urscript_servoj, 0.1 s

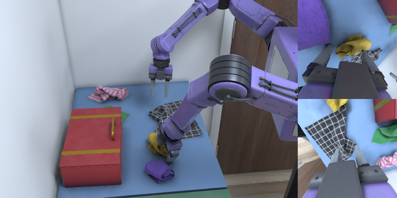R joints 122 37 44 98 -42 -64 -34, 531 -175 137, 4 18 -98, 100 4 5, 46. L joints 121 11 26 107 -41 -5 72, 489 47 40, 21 -42 -88, 40 -79 47, 94. Torso joints 737. Base. Camera 435 950 890, 10 -82 -57, -99 -11 -2
servoj([2.1248, 0.6513, 0.7602, 1.7105, -0.7330, -1.1190, -0.5942]) # right
rq_move(132) # right
servoj([2.1162, 0.1912, 0.4520, 1.8740, -0.7218, -0.0898, 1.2555]) # left
rq_move(0) # left
set_torso([0.737])
set_base([0.000, 0.000, 0.0000])

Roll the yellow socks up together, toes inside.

servoj([2.1232, 0.1688, 0.4491, 1.8812, -0.7159, -0.0748, 1.2640]) # left
set_base([0.000, 0.000, -0.0003])
